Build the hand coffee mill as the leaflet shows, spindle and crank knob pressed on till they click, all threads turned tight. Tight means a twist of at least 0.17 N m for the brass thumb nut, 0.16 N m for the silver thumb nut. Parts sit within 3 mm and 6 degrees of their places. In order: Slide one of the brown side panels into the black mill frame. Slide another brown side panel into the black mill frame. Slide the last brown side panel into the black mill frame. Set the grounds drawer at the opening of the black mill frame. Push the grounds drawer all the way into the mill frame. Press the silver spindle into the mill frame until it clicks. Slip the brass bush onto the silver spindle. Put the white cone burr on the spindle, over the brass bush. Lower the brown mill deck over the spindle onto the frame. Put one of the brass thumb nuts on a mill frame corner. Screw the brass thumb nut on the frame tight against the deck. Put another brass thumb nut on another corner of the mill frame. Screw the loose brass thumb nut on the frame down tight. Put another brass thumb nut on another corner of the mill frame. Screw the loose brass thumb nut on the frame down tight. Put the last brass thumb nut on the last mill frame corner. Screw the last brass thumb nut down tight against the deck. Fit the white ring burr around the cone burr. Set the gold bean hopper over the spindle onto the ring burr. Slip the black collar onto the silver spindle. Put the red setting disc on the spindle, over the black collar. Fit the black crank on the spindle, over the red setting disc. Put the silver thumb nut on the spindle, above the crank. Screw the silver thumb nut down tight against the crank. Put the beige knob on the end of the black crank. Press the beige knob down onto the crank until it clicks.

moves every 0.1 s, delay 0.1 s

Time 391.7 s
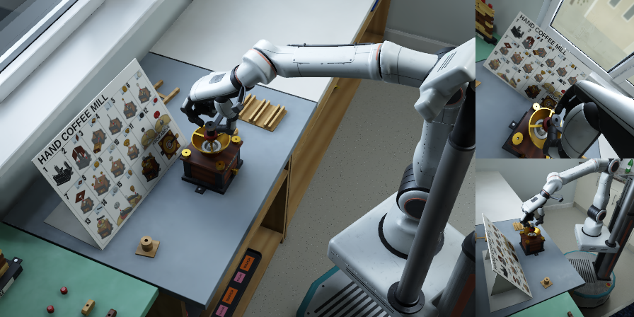C548 R485805551499600500409499541017t524539654i524594657m509561599r486559586l469557578e612720505

R502498500500500499500l501500502
R502497501m500500503r500500503l501500502
R501498509500499499500r500500503l501499501
R499499516r500500503l500499501
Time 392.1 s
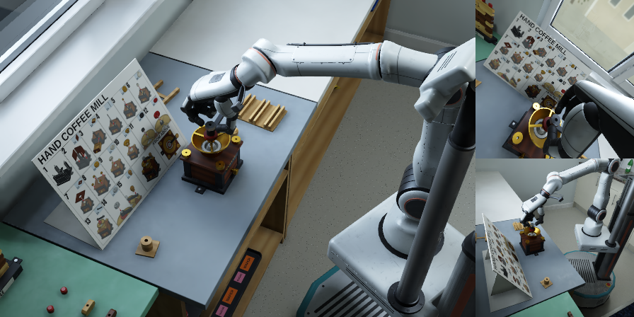C548 R485804552500600500409500541017t524539654i524594657m509561605r486558589l469558582e611720505

R497499508500500500500r500500503l500499501
R496499494l501499501
R494499487r500499502l501499501
R492499486l501499501
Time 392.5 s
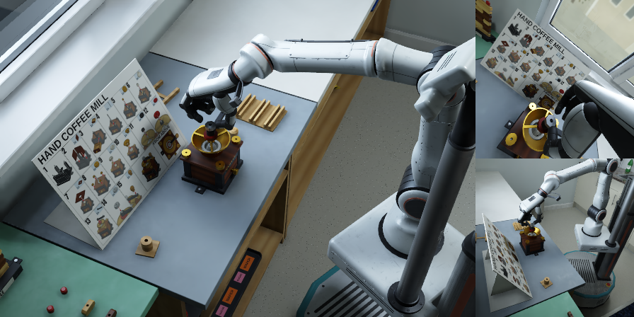C548 R484804553500600500409500541020t522537655i524594657m509562605r486558593l469556583e610720506

R490499488t502504500l501499501
R491499490t503506499
R506499491t502506499
R521499491t501505499
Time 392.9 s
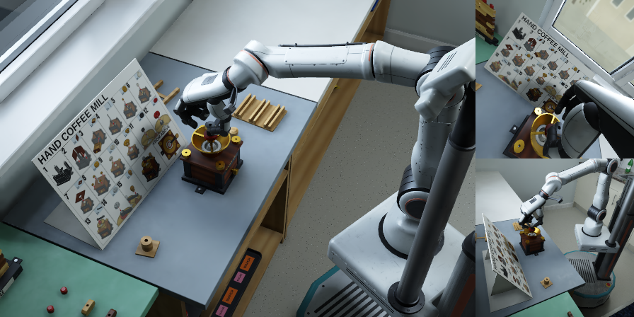C548 R481805548500600500409500541017t525539655i524594657m509562605r486557594l470555584e610720505

R521499499t500501500
R513499508t499498500
R508500514
R510500514
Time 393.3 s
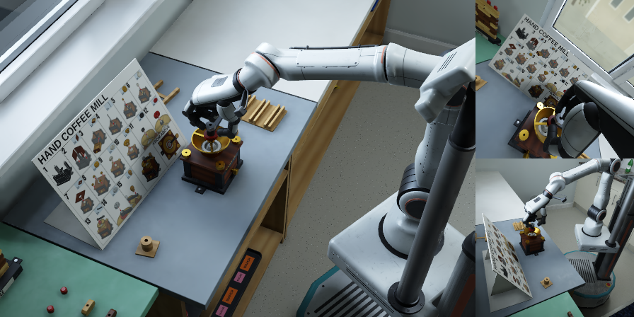C548 R487804549500600501409500540018t525540655i524597657m509562605r486557594l470555584e614720504

R512500512i501495499
R511500509i501493498
R496500509i501493498
R481500509i501494498
